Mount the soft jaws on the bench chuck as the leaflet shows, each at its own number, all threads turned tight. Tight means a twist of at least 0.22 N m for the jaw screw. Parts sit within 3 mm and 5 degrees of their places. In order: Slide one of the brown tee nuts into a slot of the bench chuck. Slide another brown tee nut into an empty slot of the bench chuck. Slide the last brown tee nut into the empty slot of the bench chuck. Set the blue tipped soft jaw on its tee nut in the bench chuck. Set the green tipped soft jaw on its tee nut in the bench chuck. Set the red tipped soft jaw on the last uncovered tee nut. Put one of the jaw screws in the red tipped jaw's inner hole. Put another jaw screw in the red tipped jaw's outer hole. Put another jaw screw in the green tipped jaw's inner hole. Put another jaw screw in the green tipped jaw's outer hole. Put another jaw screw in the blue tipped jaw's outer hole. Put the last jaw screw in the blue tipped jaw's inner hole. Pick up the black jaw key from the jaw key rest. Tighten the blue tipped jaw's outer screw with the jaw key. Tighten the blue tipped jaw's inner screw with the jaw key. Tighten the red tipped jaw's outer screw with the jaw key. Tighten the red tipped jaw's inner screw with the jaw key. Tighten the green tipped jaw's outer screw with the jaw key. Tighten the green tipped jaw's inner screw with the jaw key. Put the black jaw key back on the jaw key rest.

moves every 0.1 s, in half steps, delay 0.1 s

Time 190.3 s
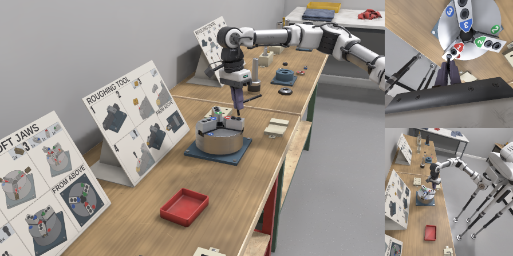C526 R539629561516598493449514585008e617578589

R504512499
R504514501
R500510500
R498506500
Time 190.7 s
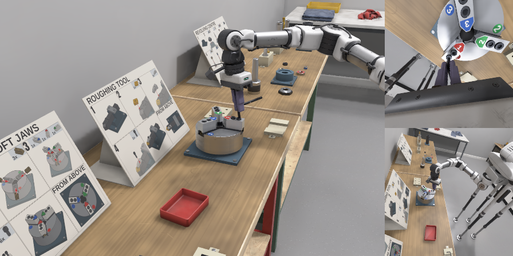C526 R540631561516598493449514585008e617579589

R496506501
R496504501502502500500
R496502501503502505500
R498502500506500513500
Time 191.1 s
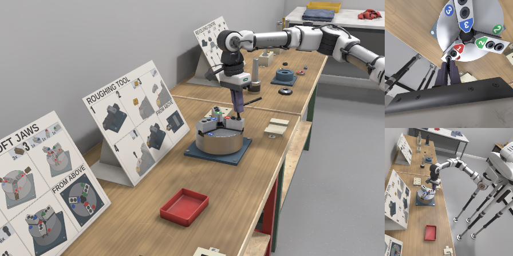C526 R539632561516599494449514585008e617579589

R502502500509498522500
R504502499509496522500
R504500499506492517500
R502500500503480508500
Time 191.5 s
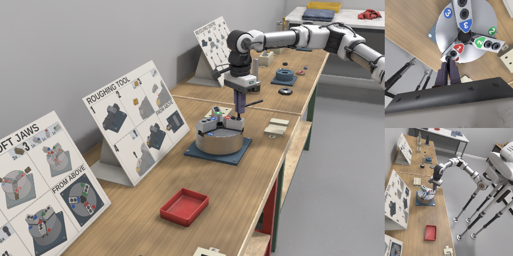C526 R540632560503600499446502584008e622579591

R500500500502472502500
R500500500
R500502500500500500500
R500504500500510500500
